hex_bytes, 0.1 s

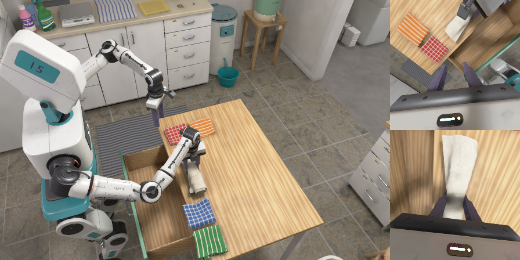R -9 1237 843, 1 100 0, 94 -1 34, 46. L -166 1046 994, 0 100 0, -30 0 -95, 51. Base. Camera 2077, 0 75 66, 100 -1 0

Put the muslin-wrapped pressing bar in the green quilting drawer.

7F371F7E9800800800B85800800800800800800999800800800
